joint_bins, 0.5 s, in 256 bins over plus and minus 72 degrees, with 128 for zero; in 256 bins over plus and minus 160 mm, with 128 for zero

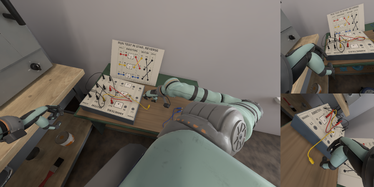R joints -38 61 23 142 71 -64 20, 275 -380 115, 0 -14 -99, 92 38 -5, 12, tips 14 22 91, 14 57 92, 6 37 62. L joints 48 39 -32 125 87 -91 75, 416 19 225, -25 -40 -88, -85 53 0, 11, tips 14 -22 90, 14 -57 92, 6 -36 62. Torso joints 217. Base. Head -46 46. Camera 126 -59 608, 36 -50 -79, -72 -69 11

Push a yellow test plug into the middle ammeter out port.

131 116 115 125 109 130 120 39 128 128 128 128 128 128 128 128 128 128 128 128 128 128 128 128 36 128 128 128 128 128 128 128 128 128 128 128 128 128 128 128
